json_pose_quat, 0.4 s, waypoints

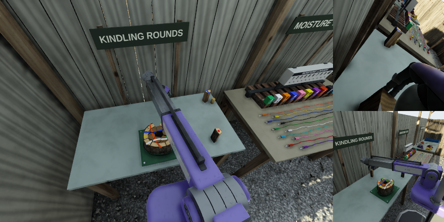R 797 6 125, 0 0 -100, -20 -98 0, 36, tips 15 19 122, 24 71 123, 7 70 123, -8 29 66, -17 31 57. Base. Head -12 50. Camera 33 155 874, 63 -14 -77, -21 -98 0
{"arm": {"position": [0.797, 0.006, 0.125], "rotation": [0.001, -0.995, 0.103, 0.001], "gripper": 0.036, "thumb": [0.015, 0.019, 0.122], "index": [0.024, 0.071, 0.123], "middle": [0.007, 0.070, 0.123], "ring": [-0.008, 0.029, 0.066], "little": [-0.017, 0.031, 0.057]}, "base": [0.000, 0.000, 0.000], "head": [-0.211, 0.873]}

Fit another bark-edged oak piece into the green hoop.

{"arm": {"position": [0.796, 0.007, 0.199], "rotation": [0.001, -1.000, -0.003, 0.001], "gripper": 0.022, "thumb": [0.019, 0.056, 0.108], "index": [0.021, 0.049, 0.118], "middle": [0.006, 0.051, 0.116], "ring": [-0.008, 0.029, 0.063], "little": [-0.017, 0.031, 0.058]}}
